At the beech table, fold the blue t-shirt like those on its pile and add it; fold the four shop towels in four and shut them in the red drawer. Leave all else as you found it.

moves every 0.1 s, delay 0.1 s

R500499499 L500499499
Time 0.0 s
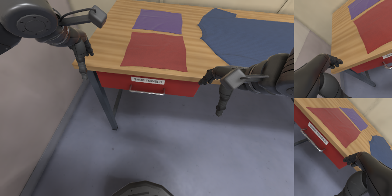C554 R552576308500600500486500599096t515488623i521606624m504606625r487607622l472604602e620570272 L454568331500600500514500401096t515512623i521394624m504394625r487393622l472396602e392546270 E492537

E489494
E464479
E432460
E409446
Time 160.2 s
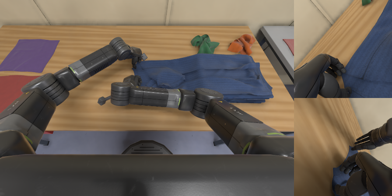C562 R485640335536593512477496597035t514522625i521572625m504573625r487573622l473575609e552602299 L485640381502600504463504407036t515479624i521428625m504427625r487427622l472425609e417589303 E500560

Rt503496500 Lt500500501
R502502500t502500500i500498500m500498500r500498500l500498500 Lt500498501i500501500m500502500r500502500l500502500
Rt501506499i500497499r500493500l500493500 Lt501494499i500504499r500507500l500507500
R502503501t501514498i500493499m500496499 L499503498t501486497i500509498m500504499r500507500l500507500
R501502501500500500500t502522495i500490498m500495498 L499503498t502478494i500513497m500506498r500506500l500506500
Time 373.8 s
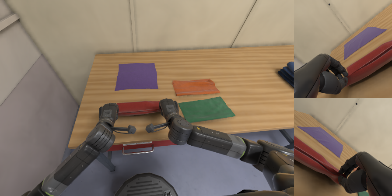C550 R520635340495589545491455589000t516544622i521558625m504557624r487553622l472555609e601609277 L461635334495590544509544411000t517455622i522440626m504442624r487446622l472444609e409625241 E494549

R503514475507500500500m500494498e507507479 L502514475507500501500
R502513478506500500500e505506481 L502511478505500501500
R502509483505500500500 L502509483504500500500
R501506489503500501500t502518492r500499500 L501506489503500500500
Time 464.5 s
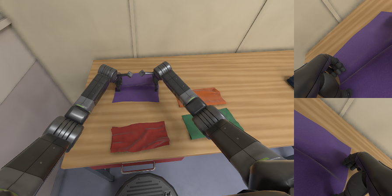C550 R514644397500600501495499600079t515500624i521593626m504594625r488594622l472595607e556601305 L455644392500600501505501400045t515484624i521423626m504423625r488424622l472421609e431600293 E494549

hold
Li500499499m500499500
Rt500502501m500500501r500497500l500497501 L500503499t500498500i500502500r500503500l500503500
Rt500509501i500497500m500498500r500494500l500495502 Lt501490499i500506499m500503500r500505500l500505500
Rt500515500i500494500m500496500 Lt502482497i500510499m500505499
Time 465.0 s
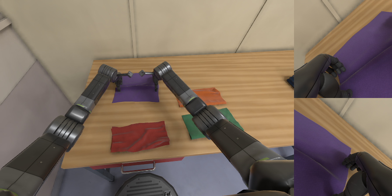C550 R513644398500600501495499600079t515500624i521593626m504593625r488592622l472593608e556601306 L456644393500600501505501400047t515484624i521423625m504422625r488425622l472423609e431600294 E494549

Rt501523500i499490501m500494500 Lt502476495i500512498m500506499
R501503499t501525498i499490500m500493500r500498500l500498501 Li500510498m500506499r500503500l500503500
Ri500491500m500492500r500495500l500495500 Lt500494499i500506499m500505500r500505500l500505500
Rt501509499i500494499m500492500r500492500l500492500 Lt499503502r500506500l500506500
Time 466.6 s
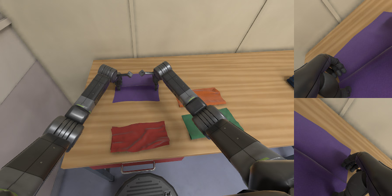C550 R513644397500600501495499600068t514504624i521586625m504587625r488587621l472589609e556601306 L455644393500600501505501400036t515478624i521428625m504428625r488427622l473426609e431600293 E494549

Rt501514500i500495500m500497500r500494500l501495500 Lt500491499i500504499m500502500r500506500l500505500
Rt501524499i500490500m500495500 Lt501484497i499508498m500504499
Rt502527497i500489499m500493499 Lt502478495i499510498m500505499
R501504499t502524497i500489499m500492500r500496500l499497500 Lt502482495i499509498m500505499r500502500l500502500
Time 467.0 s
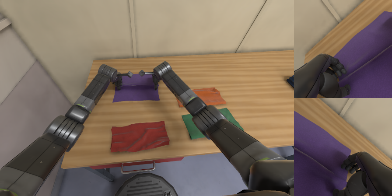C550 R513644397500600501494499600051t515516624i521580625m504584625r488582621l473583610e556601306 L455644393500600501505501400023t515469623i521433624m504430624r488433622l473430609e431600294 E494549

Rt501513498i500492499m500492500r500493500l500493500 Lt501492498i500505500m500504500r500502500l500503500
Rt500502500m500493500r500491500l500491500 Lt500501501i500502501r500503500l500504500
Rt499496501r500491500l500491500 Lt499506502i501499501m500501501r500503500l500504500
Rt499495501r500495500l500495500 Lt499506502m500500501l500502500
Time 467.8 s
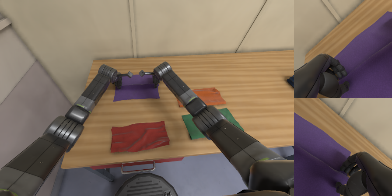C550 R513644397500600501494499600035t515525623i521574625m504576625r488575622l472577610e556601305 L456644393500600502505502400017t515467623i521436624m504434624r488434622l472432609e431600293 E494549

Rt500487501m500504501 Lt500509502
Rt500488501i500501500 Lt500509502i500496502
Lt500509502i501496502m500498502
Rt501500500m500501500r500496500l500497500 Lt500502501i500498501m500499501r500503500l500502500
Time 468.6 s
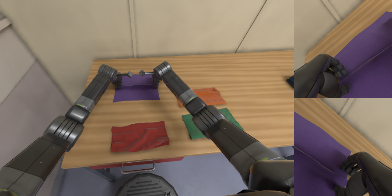C550 R513644397500600501494499600036t515524623i521574625m504577624r488574621l472577610e556601306 L455644393500600501505501400019t515468623i521435625m504434625r488437622l472435609e431600294 E494549

Rt501513497i500492499m500494500r500496500l500496500 Lt501491498i500505499m500503500r500501500
R501503497t500506499i500494499m500494500r500495500l500494500 Lt501487495i500507498m500504499
Rt500499502i500497501m500496501r500494500l500494500 Lt501487495i500507498m500504499r500501500l500501500
Rt499495503i500500501r500495500l500495500 L500502498t500493498i500505499m500503500r500502500l500502500
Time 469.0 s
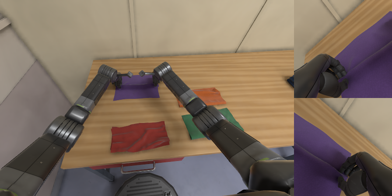C550 R514644397500600501494499600010t517541619i521565623m504569623r488570621l472572610e556601305 L455644392500600501505501400003t517457620i521440623m504437624r488438622l472436609e431600293 E494549

R501504498t499493503r500496500l500496500 Lt500500501i500502500m500501501
Rt499494502m500499501r500496500l500496500 L500503498t499503502i500501501l500502500
Rt499493502i500502501 Lt499504502i500500501r500502500l500502500
R501504497t499492502 Lt499505502i500499501
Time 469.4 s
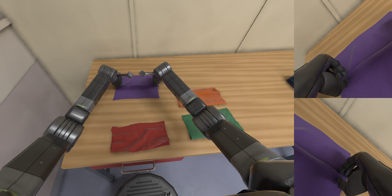C550 R514644397500600502494498600012t516538621i521564624m504567624r488564621l472566610e557601305 L455644393500600502505502400002t517457621i521441624m504438624r488440622l472438609e431600293 E494549

Rt499492503i500502501m500500501 Lt499505502r500502500l500502500
hold
Rt499492503i500503501m500501501r500502500l500502500 Lt499505502i500498501m500500501r500499500l500499500
Rt499489502m500502501r500505500l500505500 Lt499508502i500497501m500499501r500496500l500496500
R501504498t499488502i500503500m500503501r500506500l500506500 Lt499508502r500495500l500495500
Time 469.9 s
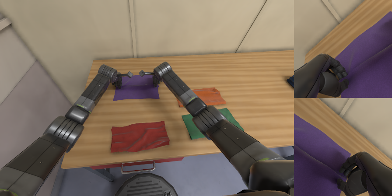C550 R514644397500600501494499600015t516536622i521566625m504567625r488563621l472565610e557601305 L455644393500600502505502400006t516461623i521441624m504438624r488442622l472440609e431600293 E494549

Rt499487502 L500503499t499509502i500496501
Rt499488502i501503500 Lt499509502
Rt500488502m500503501 Lt500509501i500496501
Rt500488502 Lt500509501
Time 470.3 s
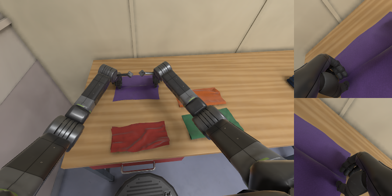C550 R514644397500600501494499600023t515530623i521569625m504567625r488569621l472571610e556601305 L456644393500600501505501400011t515465624i521439625m504438625r488437622l472435609e431600294 E494549

Rt500495501m500501500r500497500l500497500 Lt500504501i500499501m500501501r500501500l501501500
Rt500505499i499497499m500498499r500494500l500495500 Lt500498500i500501500m499500500r500505500l501505500
Rt501514497i499493499m500496499 L499503498t501490498i500504499m500502499r500506500
R501504498t502521494i499489497m500494498 Lt502483495i500508497m500503498l500504500
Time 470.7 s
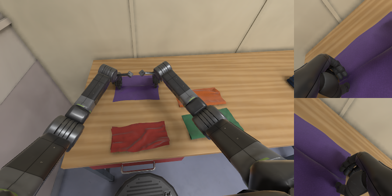C550 R514644397500600501495499600026t515528623i521569625m504568625r488567622l472569610e556601305 L456644393500600501505501400014t515468624i521439625m504438625r488438622l473437610e431600294 E494549

Lt502481494i500509497m501504499
Rt501511496i500493498m500496499r500498500l500498499 Lm500504499l500501500
Rm500496500l500497499 L500502498t501491496r500501500l500501500
R500503498 Lt500493497r500502500l500502500
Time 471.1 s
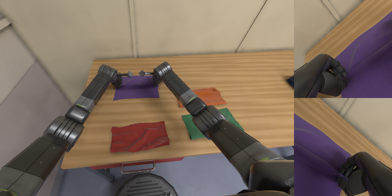C550 R514644397500600501494499600007t516541621i520563623m504563623r488563621l472566609e557601305 L455644393500600501505501400000t516457621i521443624m504441624r488443622l473441609e431600293 E494549

Rt500507498i500494499r500499500 Lt500496498i500504499m500502500
Rt500505499r500499500l500499500 Lt500498500i500503500m500500501
Rt501509497i500492498m500497499r500498500l500498500 L500503499t500494498i500505499m500502500
R501504498t501511496i500491498m500496499 Lr500501500l500501500
Lt500489496i499507498m500503499l500502500
Rt501511496r500499500
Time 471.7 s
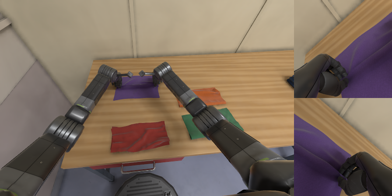C550 R513644397500600501495499600006t516541621i521563624m504562624r488560621l472562609e557601305 L455644393500600501505501400000t517457622i521444624m504443624r488445622l472443609e431600293 E494549

Rt501511496i499490497m501497500l501499500 Lt501486494i499509497m500504499r500501500
Rr500498500l501498500 Lt501485494
Rt502511496m500498500 Li500510496r500501500
Rt502512495i500489497m500498499 Lm501503499l500501500
R501504498m500497499r500499500l500499500 Lt501484493r500501500
L500503498
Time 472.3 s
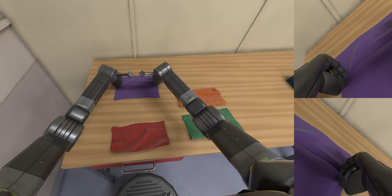C550 R514644397500600502495498600002t514543621i522562625m504558623r488558621l473560609e557601305 L455644393500600501505501400000t517457622i521444625m504445624r488447622l472445609e431600294 E494549

Ri499489497
L500503499i499511496
Rr500499500
Ri499489497l500499500
Rt503513495 Lr500501500
hold
Rm500497499
R501504498i499488496r499499500
R501501498 L500500499
R501497498r500499500l500499501 L500496498
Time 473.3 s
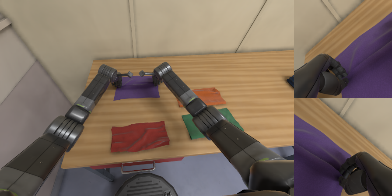C550 R513644397500600502495498600002t514543621i521562625m504557624r487556621l473558609e557601305 L456644393500600501505501400000t517457622i521444625m505445624r488448622l472445609e431600294 E494549

R501492498 L500491498m500503499
R501487498499500499500l500499500 L500486498
R500481498t503512495m500495499 L500481498500500500500m500503499
R500477497499500500500 L500478497l500501500
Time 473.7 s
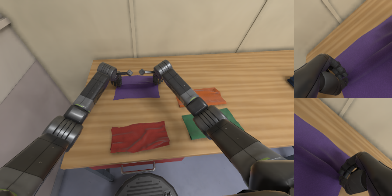C551 R514641396501600500495500600000t514545621i521558624m504558624r488555621l473557609e557601305 L456641391500600501505501400000t517456622i521443625m505445624r488448622l472445609e430600293 E494549

R500476496500500500500 L500476496
R500475496502499500500i499491497r500499500l500499500 L500476495501500500500
R500475495503498500500t503512495 L500476494503499500500
R501475494503498500500 L500476492503499500500
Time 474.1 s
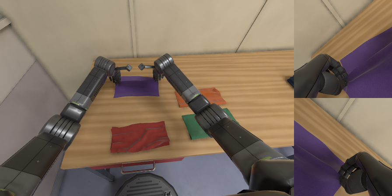C551 R514632395500600501494499600000t514545621i521558624m504558625r488555621l473557609e559599306 L456631390500600502506502400000t517456622i521443625m504445624r488448622l472446609e428598293 E494549

R501476493502499500500i499490497m501495498 L500476491503499500500
R500476492502499500500 L500475491503499500500
R500476491503499500500t503513495r500499500 L500476490503499500500
R501477491503499500500m500494498l500499500 L500477489502499501500m500503499
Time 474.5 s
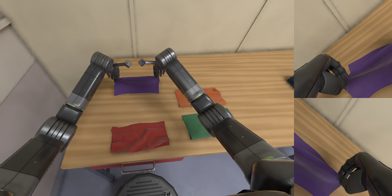C551 R514622393500600505492495600000t514545621i521558625m504557625r488554621l473556609e561599306 L456622387500600506507506400000t516456622i521443625m504445624r488448622l472446609e426599292 E494549

R501477490503499501500 L500478488502499501500
R500477489503499501500i500489496r500499500 L500477488503499500500
R500479488503499500500t503514494l500499500 L500479487503499500500i499512496
R501481487502499500500m501493497 L500481486502499500500
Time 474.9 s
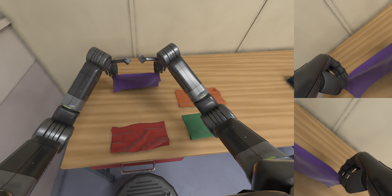C550 R514613389499600510491490599000t514545621i521558625m503557625r488553621l472555609e564599305 L455613383499599511509511401000t516456622i521443625m504446624r488448622l472446609e423600291 E494549

R501484489502499500500 L500484487502499500500
R501487490 L501487490
R500491493501500500500 L501491493501499500500t501484493
R500494495 L500493495r500501500
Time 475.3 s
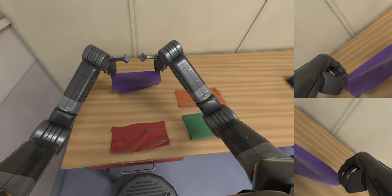C550 R514607385499599512490488599000t515546621i522558625m504557625r488553621l472554609e566599305 L456607379499599513510513401000t516456622i521444625m504446624r488448622l472446609e421600290 E494549

Lm500503498
R500498499
R500498499e503497501 Li499512495l500501500
hold
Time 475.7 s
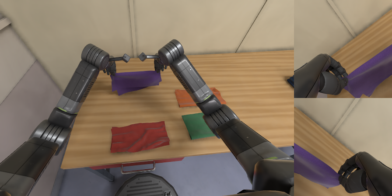C550 R514607385499599512490488599000t515546621i522558625m504557625r488553621l472554609e566599305 L456606378499599513510513401000t516455622i521443625m504446624r488449622l472446609e421600290 E494549

hold
hold
hold
Lm500504499
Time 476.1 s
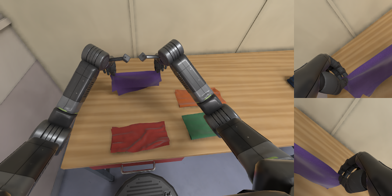C550 R514607384499599512490488599000t515546621i522558625m504557625r488553621l472554609e567599305 L456606378499599513510513401000t516455622i521443625m504446624r488449622l472447609e421600290 E494549

hold
hold
hold
hold
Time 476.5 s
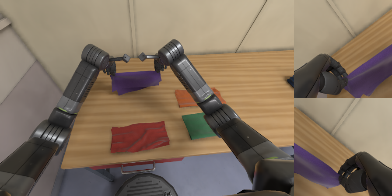C550 R514607384499599512490488599000t515545621i522558625m504557625r488553621l472554609e567599305 L456606378499599513510513401000t516455622i521443625m504446624r488449622l472447609e421600290 E494549

hold
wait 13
R500497498 L500498499
R500494498 L500497498500499498500
R500488497501500500500 L500495497501498496500
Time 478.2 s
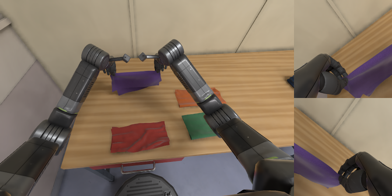C550 R514606384499599512490488599000t515545621i522558625m504557625r488553621l472554609e567599305 L456606378499599513510513401000t516455622i521443625m504446624r488449622l472447609e421600290 E494549

R500483496 L500493495502498494500
R500477494502500500500 L500491494502498491500e495503496
R499473492502500500500 L501490493503497489500
R499468491502500500500 L501489492503496487500
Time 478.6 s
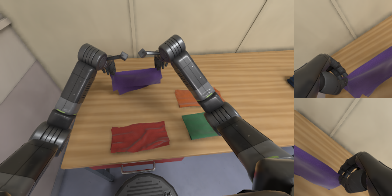C550 R514600383499599514490486599000t515545621i522558625m504557625r488553621l472554609e566597307 L456604377506599515514514402000t516455622i521443625m504446624r488449622l472447609e420601289 E494549

R498464490502500500500 L502488491504496486500
R497462489502500501500 L501488490504496485500
R496462489503500501500 L502488489504495484500
R496463489 L502489489504495484500
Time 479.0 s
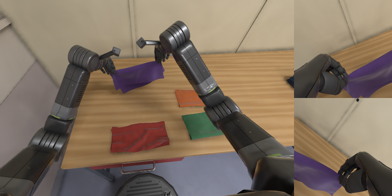C550 R513587380498599517490483598000t515546621i522558625m504557625r488553621l472554609e565592310 L457600374524595521522516404000t516455622i521443625m504446624r488449622l472447609e420605285 E494549

R495463488502500500500 L503490488504495483500
R494464487502500500500 L503491487504496484500
R493465487503500500500e499477510 L504491487504496484500
R492465487503499500500e503472511 L504492486504495484500
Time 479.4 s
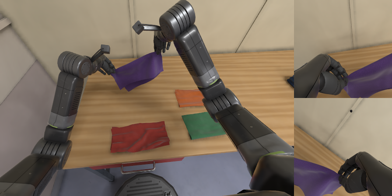C550 R511572376498598520490480597000t515546621i522558625m504557625r488553621l472554609e562586314 L459596370543585529532515407000t516456622i521443625m504446624r488449622l472447609e421611280 E494549

R492466487503500500500e500473510 L505492486504495484500e500513483
R491467487e499472509 L505493486504495484500e494511483
R490467487502500501500e498472508 L505492487504496484500e498511482
R490469487502500501500e497473507 L507493487504496484500e506514482
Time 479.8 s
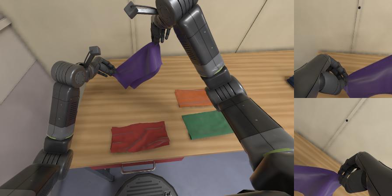C550 R508559371498597524490476597000t515546621i522558625m504557625r488553621l472554609e562575318 L461592365559572537542512410000t516456622i521443625m504446624r488449622l472447609e421617273 E494549

R489469486503500501500e498471506 L508492487505495484500e505513482
R489471486503499500500e498470505 L509493487504495484500e502512482
R489472487e500468504 L509493487504496484500e504511483
R489475488502500500500e501469503 L509494488504496486500e503509484
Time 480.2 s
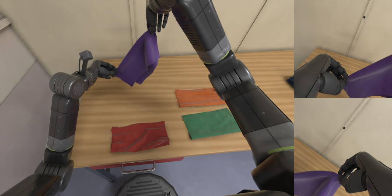C550 R503547366497596528490472596000t515546621i522558625m504557625r488553621l472554609e562563320 L465589360571555545550507414000t516456622i521444625m504446624r488449622l472447609e423622266 E494549

R490478490e501471501 L508494490503496488500e500507486
R492482492502500501500e501478500 L507495492503497490500e498504489
R494486493e500483500 L506496494502498492500e498503492
R496491495e501488500 L504498495501499495500e496501495
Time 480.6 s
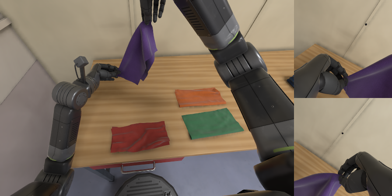C550 R499538362497595530490470595000t515546621i522558625m504557625r488553621l472554609e562551321 L468586357576539551555502417000t516456622i521444625m504446624r488449622l472447609e424625260 E494549

R498494497e502490499 L503498497501500497500e495499497
R499496498 L502499498e496499498
Le498500500
hold
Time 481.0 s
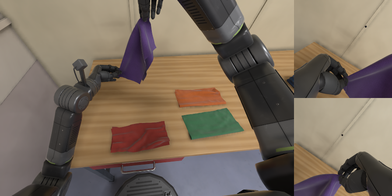C550 R498536361497595530490469595000t515546621i522558625m504557625r488553621l472554609e562547321 L469586356578534552556500417000t516456622i521444625m504446624r488449622l472447609e422625259 E494549

hold
R501498498501500500500
hold
hold
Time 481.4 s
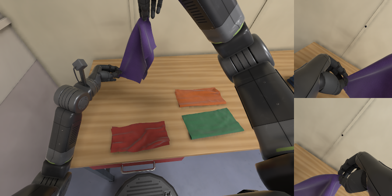C550 R498535361496595531490469595000t515546621i522558625m504557625r488553621l472554609e562547321 L469585356578534552556500417000t516456622i521444625m504446624r488449622l472447609e422625259 E494549

R500499499
hold
hold
hold
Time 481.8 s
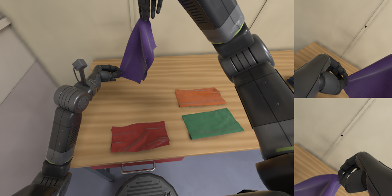C550 R498536361497595531490469594000t515546621i522558625m504557625r488553621l472554609e562547321 L469585356578534552556500417000t516456622i521444625m504446624r488449622l472447609e422625259 E494549

Lt501490496i500509497m501501499r500498500l500498500
Lt500502500i500502499m500497500r500494500l500495500
L500499499t499510502i500496500m500493501r500492499l500491500
Lt499511502i500497500m500494501r500493500l500494500
